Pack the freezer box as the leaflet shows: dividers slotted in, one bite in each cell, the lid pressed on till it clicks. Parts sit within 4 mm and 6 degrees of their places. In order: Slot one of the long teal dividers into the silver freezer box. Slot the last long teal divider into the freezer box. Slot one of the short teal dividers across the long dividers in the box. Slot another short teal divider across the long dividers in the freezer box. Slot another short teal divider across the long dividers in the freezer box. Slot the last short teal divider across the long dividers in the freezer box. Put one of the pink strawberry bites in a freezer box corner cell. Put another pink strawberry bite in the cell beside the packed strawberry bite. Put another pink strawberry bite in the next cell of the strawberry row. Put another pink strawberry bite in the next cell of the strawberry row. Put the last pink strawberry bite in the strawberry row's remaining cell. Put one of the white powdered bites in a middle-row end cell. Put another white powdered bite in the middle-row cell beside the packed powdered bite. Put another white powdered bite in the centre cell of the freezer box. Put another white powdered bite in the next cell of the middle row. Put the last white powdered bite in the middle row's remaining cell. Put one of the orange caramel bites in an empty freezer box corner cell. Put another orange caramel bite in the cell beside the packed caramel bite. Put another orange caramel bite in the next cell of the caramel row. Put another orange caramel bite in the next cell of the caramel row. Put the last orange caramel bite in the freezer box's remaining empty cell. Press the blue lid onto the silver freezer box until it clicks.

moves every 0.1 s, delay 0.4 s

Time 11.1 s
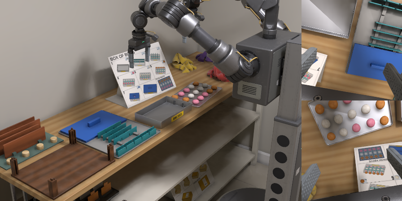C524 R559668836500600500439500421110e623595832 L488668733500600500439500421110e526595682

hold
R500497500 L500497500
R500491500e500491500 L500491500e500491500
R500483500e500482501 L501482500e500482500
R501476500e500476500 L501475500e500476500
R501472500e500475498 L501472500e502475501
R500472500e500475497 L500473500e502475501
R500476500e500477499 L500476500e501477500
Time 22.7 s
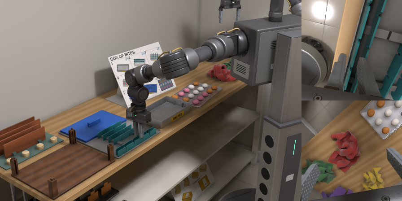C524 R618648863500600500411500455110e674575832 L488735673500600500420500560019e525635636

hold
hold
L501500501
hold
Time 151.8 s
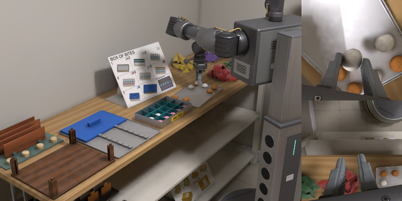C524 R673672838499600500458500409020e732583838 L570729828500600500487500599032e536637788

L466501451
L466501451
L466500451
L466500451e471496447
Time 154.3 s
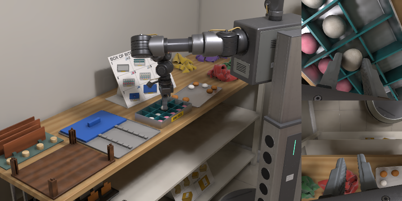C524 R673672838500600500458500409020e732582839 L520737756500600500487500599032e492639710

L500506500
L500505500
L500505500
L500505500
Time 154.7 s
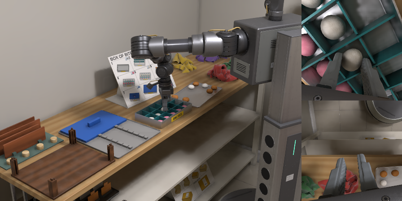C524 R673671838500600500458500409020e732582839 L520739756500600500487500599032e492640711

L500506500
L500504500
hold
L500500500
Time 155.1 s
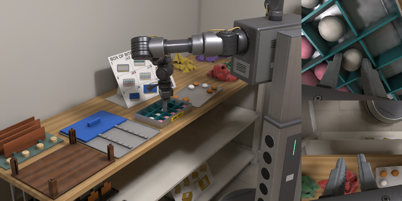C524 R673671838500600500458500409020e732582839 L520742756500600500487500599032e492642711

hold
hold
L500500500501500500505
hold
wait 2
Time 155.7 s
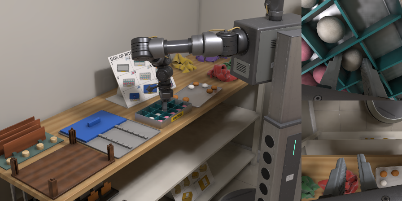C524 R673671838500600500458500409020e732582839 L520743756500600500487500599032e492642712

L500499500
L500497500
L500496500
hold
hold
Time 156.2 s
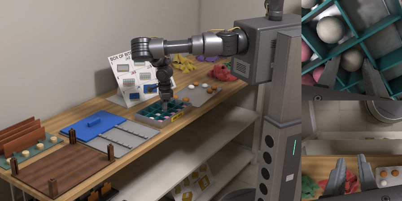C524 R673671838500600500458500409020e732582839 L519743756500600500487500599036e492642711

hold
L501500500499500500497
hold
L500497500
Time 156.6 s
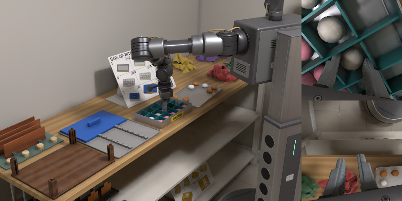C524 R673671838500600500458500409020e732582839 L519742756500600501487499599037e492642711

L500483500
L502471503
L510473520
L519483538e503490545
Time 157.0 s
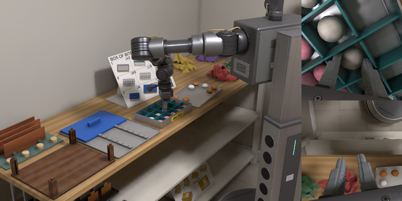C524 R673671838500600500458500409020e732582839 L520742756500600500487500599034e492642711

L525493550e508493562
L526498554e513496564
L526500553
L527500552
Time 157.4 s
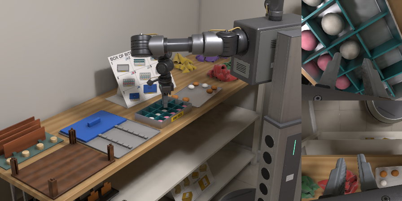C524 R673671838500600500458500409020e732582839 L521733758500600500487500599034e492638713

L527500550
L526499551501500500500
L526499553
L526500553e531500547
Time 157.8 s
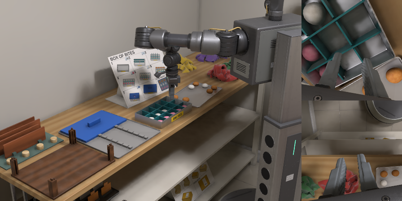C524 R673672838500600500458500409020e732582839 L531732780500600499487501599034e496636738

L526500552e534498546
L526499552
L525499551
L525501551
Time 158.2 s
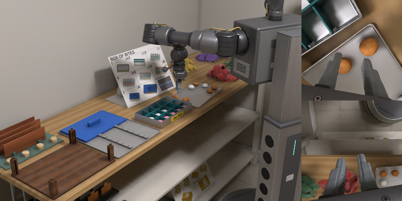C524 R673671838500600500458500409020e732582839 L542732801500600500487500599034e507637759

L525503550
L524506548
L518511537
L512514524
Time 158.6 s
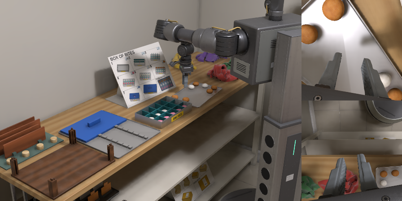C524 R673671838500600500458500409020e732582839 L553732823500600500487500599034e522637778

L505510511
hold
hold
hold
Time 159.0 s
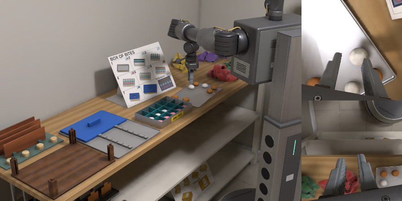C524 R673672838500600500458500409020e732582839 L562734842500600499487501599034e540641791

L500500500
L500504500500500500513
L499512500
L499516499
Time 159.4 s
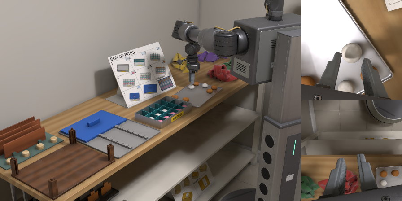C524 R673671838500600500458500409020e732582839 L563737845500600500487500599034e544643793

L499515499
L500510500
hold
hold
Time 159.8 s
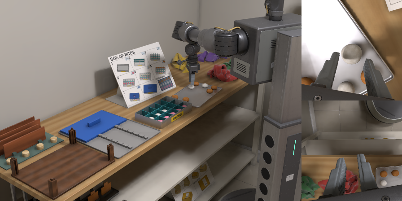C524 R673672838500600500458500409020e732582839 L563739845500600500487500599047e544644793

hold
hold
L500500500500500500484
hold
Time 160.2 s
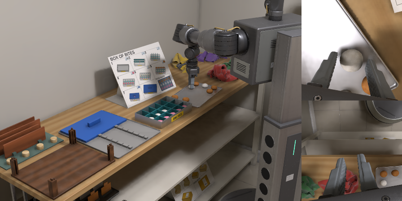C524 R673672838500600500458500409020e732582839 L563743845500600500487500599047e545647793

hold
hold
hold
hold
L499484499
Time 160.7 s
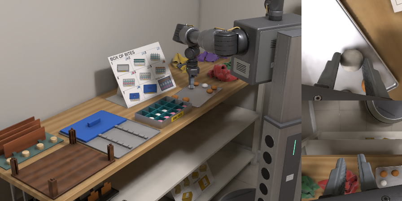C524 R673672838500600500458500409020e732582839 L563743845500600500487500599036e545647793

L498468496
L491464481e471473487
L484471464e458476478
L478480453e452481468
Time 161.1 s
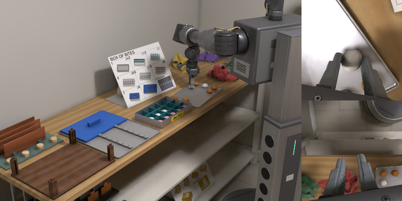C524 R673672838500600500458500409020e732582839 L563743845500600500487500599033e545647793

Re500500500 L476490449e455482466
L475498446e458486464
L476500446
L476500446
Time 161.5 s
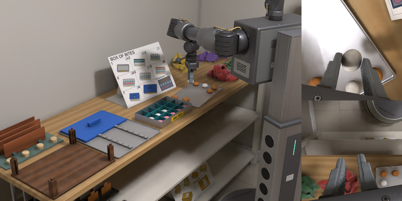C524 R673672838499600500458500409020e732582839 L560731838499600500487500599032e535638788

L476500446
L476500446
L475501446
L475501446e474499451
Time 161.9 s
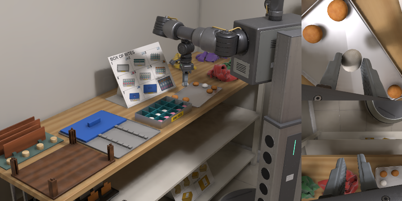C524 R673672838500600500458500409020e732582839 L550728816500600501487499599032e517632773

L476501446e476498448
L477504448e479501447
L479509452
L484515464
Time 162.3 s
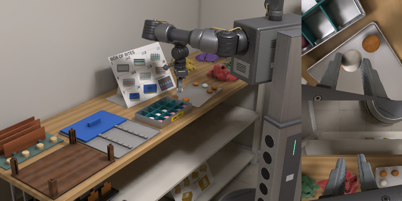C524 R673671838500600500458500409020e732582839 L540728794500600501487499599032e503633754

L490518478
L495512490
L499505497
hold
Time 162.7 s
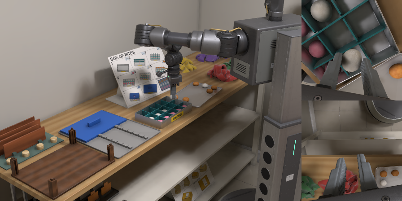C524 R673671838499600500458500409020e732582839 L531730772500600500487500599032e495633732

hold
hold
L500501500
L500503500
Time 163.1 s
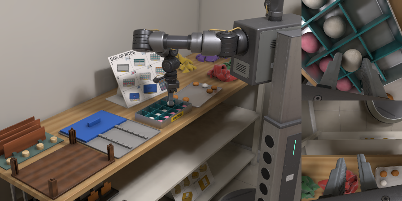C524 R673672838500600500458500409020e732582839 L528735767500600500487500599032e493637726

L500505500
L500505500
L500505500
L500505500
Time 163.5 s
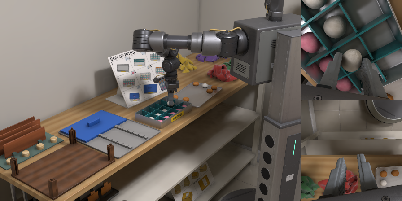C524 R673671838500600500458500409020e732582839 L528735766500600500487500599032e493637726

L500506500
L500505500
L500505500
L500505500
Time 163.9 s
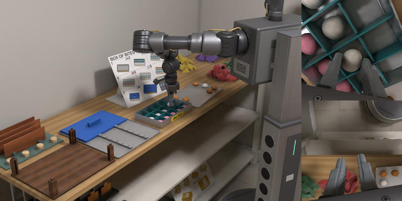C524 R673671838500600500458500409020e732582839 L528737767500600500487500599032e493638727

L499506499
L499505499
L500505500
L500505500
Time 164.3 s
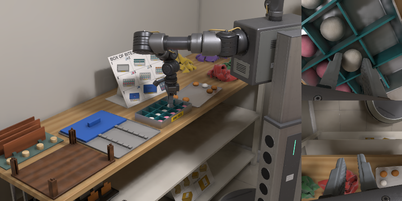C524 R673672838500600500458500409020e732582839 L528740767500600500487500599032e493640727

L500504500
L500502500
hold
hold
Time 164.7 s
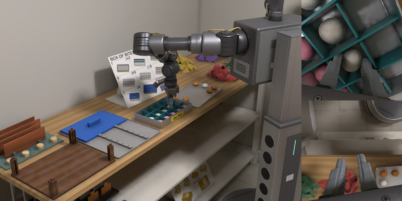C524 R673671838500600500458500409020e732582839 L528742766500600500487500599032e494641727

L501500500500500500505
hold
hold
hold
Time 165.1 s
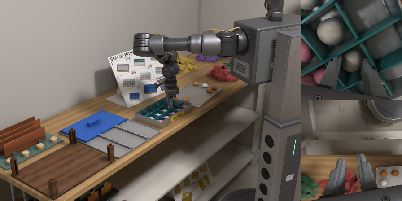C524 R673671838500600500458500409020e732582839 L528743766500600500487500599032e494642727

L500499500
L500497500
L500496500
L500497500
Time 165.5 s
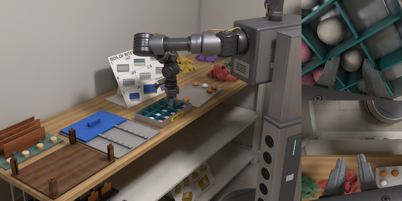C524 R673672838500600500458500409020e732582839 L528743766500600500487500599037e494642727

hold
hold
L500500499500500500496
hold
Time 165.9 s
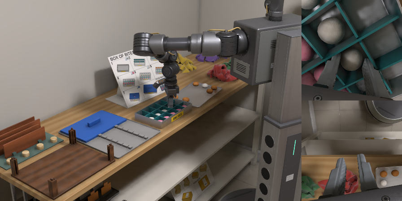C524 R673671838500600500458500409020e732582839 L528742767500600500487500599037e494641727

L500498500
L500485500
L502471503
L512472518
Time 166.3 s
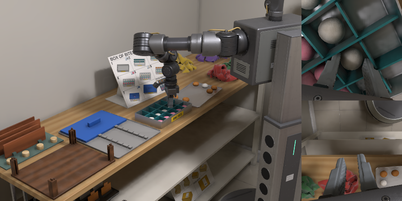C524 R673672838500600500458500409020e732582839 L528742766500600500487500599033e494641727

L524483535
L532493546
L534498550
L534500548
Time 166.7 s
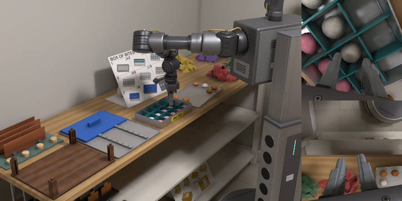C524 R672671838500600500458500409020e732582839 L528734767500600500487500599033e493638726

L534500548e529500554
L533500547e531500550
L533499548e533500547
L534500548e536500544
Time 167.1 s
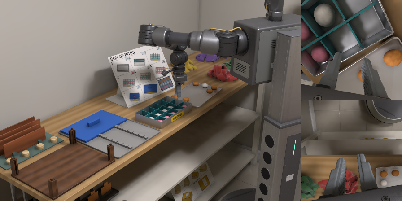C524 R673672838500600500458500409020e732582839 L541732786500600500487500599033e500636746

L533500548e537501541
L533500548
L533499548
L533499548
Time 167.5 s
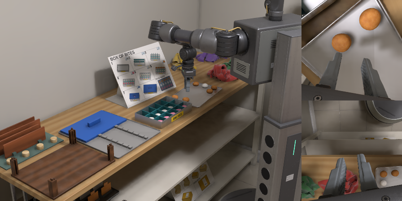C524 R673671838500600500458500409020e732582839 L555732806500600500487500599033e513636768

L534500548
L533503547
L531506545
L524511535
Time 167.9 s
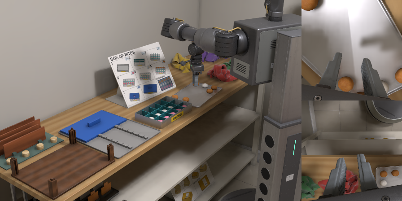C524 R673671838500600500458500409020e732582839 L568732826500600499487501599033e529637784

L516513524
L507511512
hold
hold
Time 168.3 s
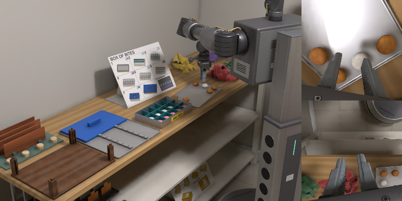C524 R673672838500600500458500409020e732582839 L582733845500600499487501599033e551640796

hold
hold
L499507500500500500514
L499515500
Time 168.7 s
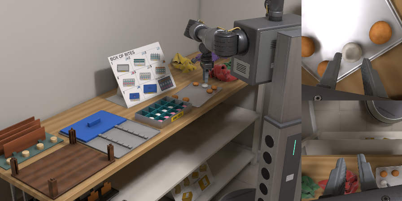C524 R673672838500600500458500409020e732582839 L585737850500600500487500599033e561643799

L500517499
L500514500
hold
hold
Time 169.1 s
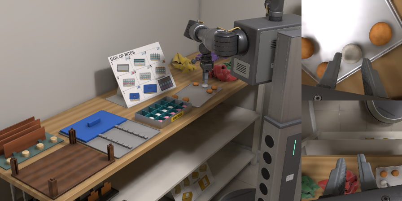C524 R673672838500600500458500409020e732582839 L585738850500600500487500599033e561644799

L500500500
hold
hold
hold
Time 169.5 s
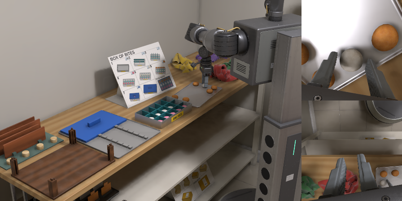C524 R673672838500600500458500409020e732582839 L585743850500600500487500599047e562648799

hold
L500500499500500500483
hold
L500500500
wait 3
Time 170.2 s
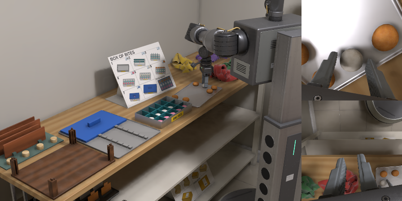C524 R673672838500600500458500409020e732582839 L585743850500600500487500599040e562648799

hold
L500483499
L498468496e487475499
L488463483e467470491
L478470467e451475483
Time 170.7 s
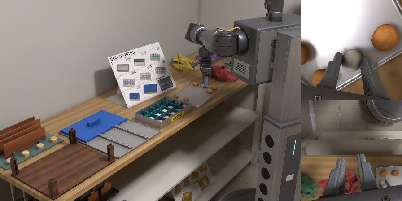C524 R673672838500600500458500409020e732582839 L585743850500600500487500599032e562648799

L470481457e444483476
L467491452e446484473
L466498450e450484471
L467499450
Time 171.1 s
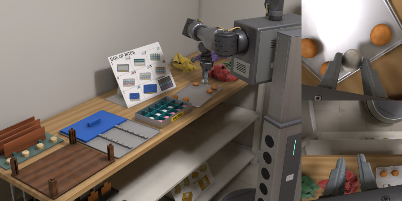C524 R673672838499600500458500409020e732582839 L583733847500600500487500599031e556640798

L467499450
L467501449
L467501451
L467501451e463496459
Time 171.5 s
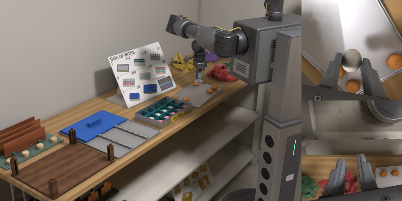C524 R672671838500600500458500409020e732582839 L570728828500600501487499599031e534633787

L467500451
L468501451
L468504452
L470509455
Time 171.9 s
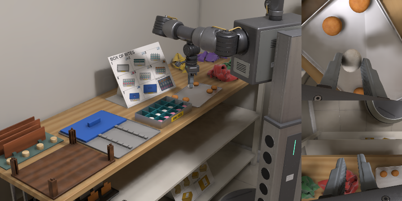C524 R673672838500600500458500409020e732582839 L557728808500600500487500599031e516632772

L478515466
L486518478
L494512491
hold
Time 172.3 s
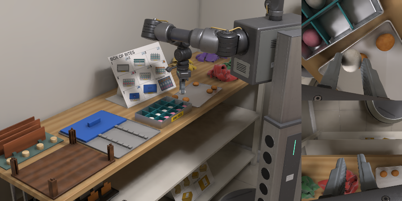C524 R673672838499600500458500409020e732582839 L543729788500600500487500599031e503632752

hold
L500500500
hold
L500502500
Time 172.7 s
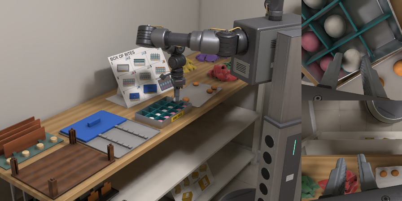C524 R672671838500600500458500409020e732582839 L537735777500600500487500599031e498636742

L500504500
L500505500
L500505500
L501505500
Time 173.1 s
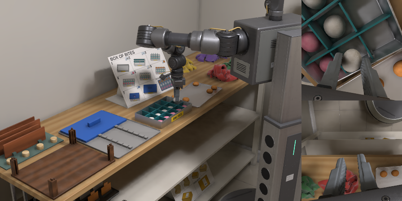C524 R673671838500600500458500409020e732582839 L537735778500600500487500599031e498636742

L500505500
L500505500
L500506500
L500506500
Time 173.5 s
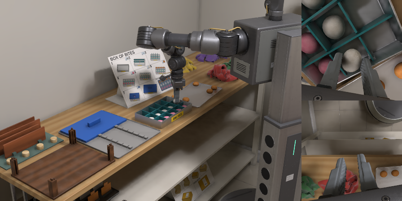C524 R673672838500600500458500409020e732582839 L537737778500600500487500599031e498638742

L499505500
L499505500
L499506499
L500506499
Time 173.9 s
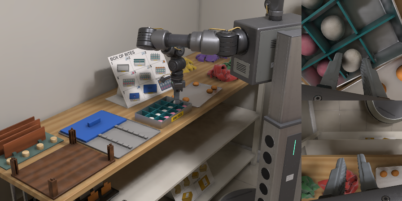C524 R673671838500600500458500409020e732582839 L537739778500600500487500599031e498639742

L500505500
L500504500
hold
hold
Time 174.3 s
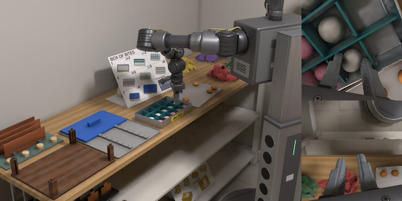C524 R673671838500600500458500409020e732582839 L536742778500600500487500599031e498641742

hold
L500500500500499500506
hold
hold
